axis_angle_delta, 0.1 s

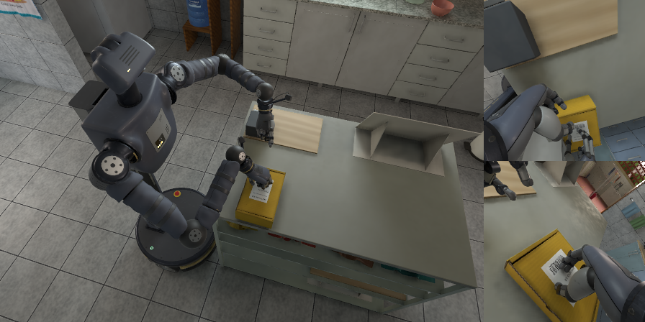R 495 30 962, -4 -7 -100, 97 24 -5, 28, tips 15 25 124, 24 68 125, 6 69 126, -10 40 67, -22 39 60. L 504 208 1021, 36 -86 -37, 13 -35 93, 17, tips 15 -25 124, 15 -69 125, 7 -44 74, -10 -40 66, -22 -39 59. Base. Camera 586 -565 2002, -15 54 -83, 96 28 1

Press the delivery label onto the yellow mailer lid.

right position: -0.1 -0.1 -0.5; rotation: -0.60 0.80 -0.01 0.7; gripper: 2.9; thumb: 0.0 0.0 0.0; index: -0.1 0.1 0.1; ring: 0.0 0.0 0.0; little: 0.0 -0.1 -0.1
left position: 0.1 0.0 -0.1; rotation: -0.28 0.95 0.16 0.1; gripper: 1.7; thumb: 0.0 0.0 0.0; index: 0.0 0.0 0.0; middle: 0.0 0.0 0.0; ring: 0.0 0.0 0.0; little: 0.0 0.0 0.0
base: 0.0 0.0 0.0
